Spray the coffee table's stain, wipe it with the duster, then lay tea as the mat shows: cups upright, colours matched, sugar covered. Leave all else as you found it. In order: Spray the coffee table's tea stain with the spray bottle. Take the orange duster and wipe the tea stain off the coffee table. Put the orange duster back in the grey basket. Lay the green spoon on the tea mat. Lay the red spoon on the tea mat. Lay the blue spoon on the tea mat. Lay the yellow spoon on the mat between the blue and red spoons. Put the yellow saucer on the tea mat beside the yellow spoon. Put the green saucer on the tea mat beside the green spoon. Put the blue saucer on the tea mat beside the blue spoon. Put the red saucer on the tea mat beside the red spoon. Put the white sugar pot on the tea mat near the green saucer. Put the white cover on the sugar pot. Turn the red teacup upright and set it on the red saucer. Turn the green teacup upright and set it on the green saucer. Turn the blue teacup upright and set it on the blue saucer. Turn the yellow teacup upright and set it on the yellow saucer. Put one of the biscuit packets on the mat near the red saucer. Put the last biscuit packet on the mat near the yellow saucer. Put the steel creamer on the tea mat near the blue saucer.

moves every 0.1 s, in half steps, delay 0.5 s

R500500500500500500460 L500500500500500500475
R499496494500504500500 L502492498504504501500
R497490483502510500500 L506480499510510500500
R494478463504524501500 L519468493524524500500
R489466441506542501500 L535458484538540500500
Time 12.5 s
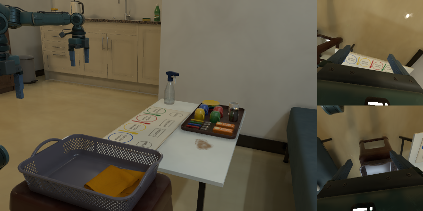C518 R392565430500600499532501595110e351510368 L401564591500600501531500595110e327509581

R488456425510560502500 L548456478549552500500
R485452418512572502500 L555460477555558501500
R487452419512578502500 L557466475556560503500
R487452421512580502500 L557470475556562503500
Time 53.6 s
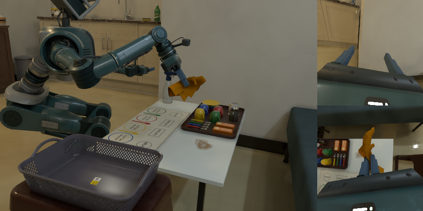C518 R531564507557582493487500401006e441550475 L484590743553500585585505447088e384584720

hold
hold
hold
hold
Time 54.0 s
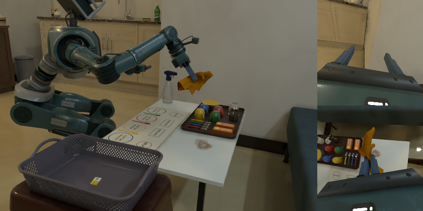C518 R541564530557582497494500400006e454550493 L478591762547500588588505453088e379584732

R498514499
R498532499
R498560496
R495584493
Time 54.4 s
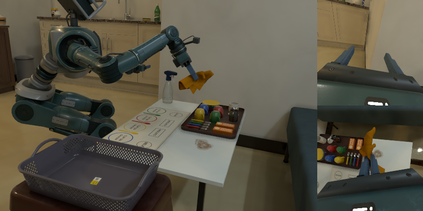C518 R542564532557582497495500400006e455550494 L476590764546500589589505454088e378584733

R495608491
R495620491
R494626492
R492622491
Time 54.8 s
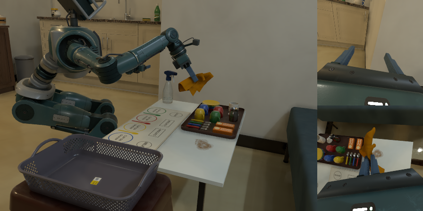C518 R542567532557582497495500400006e454551494 L476590764546500589589505454088e378584733

R492620491
R494616492
R495608493
R497594495
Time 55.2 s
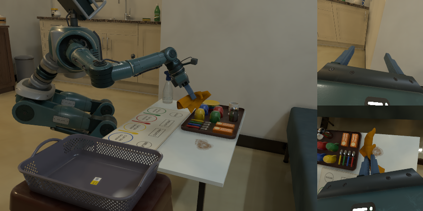C518 R541589531557582497495500400006e449555491 L476590764546500589589505454088e378584733

R497580497e505520509
R497568497
R498552499
R498542499
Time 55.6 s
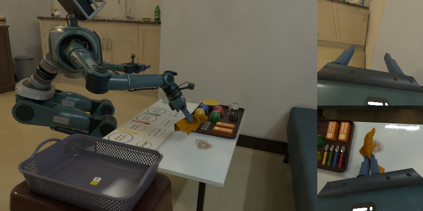C518 R540614529557582497495500400006e446561490 L476590764546500589589505454088e378584733

R500528500
R500520500
R497520500
hold
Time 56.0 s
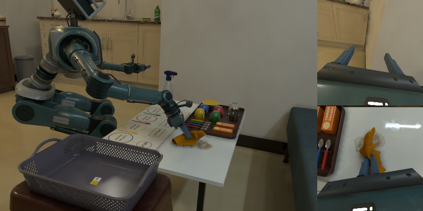C518 R540631528557582497495500400006e447566492 L476590764546500589589505454088e378584733

hold
hold
hold
hold
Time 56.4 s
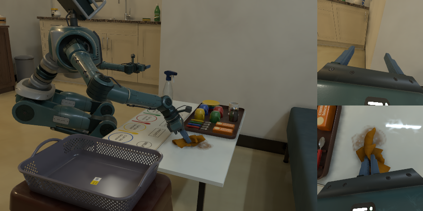C518 R540636528558581498495500400006e447568493 L476590764546500589589505454088e378584733

R514518493
R534518484
R560518472
R580518463
R591518459
R591518466
R581518497
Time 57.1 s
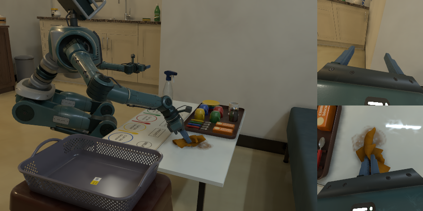C518 R540636528559581498495500400006e448568494 L476590764546500589589505454088e378584733

R563518534
R525518560
R485518571
R443518565
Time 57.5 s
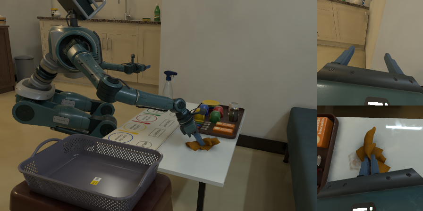C518 R554636522558581498495501400006e456571502 L476590764546500589589505454088e378584733

R414518550
R400518542
R399518533
R413518495
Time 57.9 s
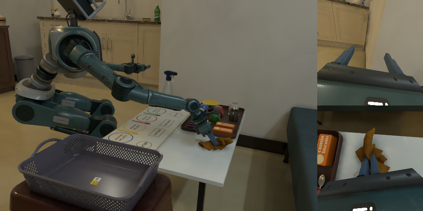C518 R570636525558581497495500400006e466574514 L476590764546500589589505454088e378584733

R439518454
R492518438
R544518441
R579518446
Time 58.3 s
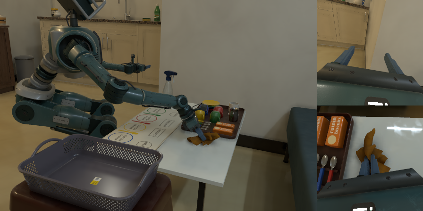C518 R558636535559581497495500400006e459574505 L476590764546500589589505454088e378584733

R590518455
R591518472
R581518490
R548518527
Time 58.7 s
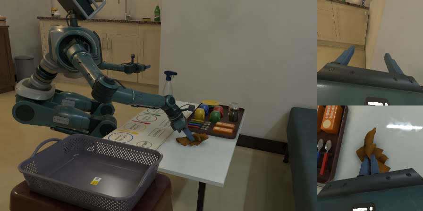C518 R544636533559581498496501400006e451571497 L476590764546500589589505454088e378584733

R505518556
R456518562e484502479
R417518546
R396518533
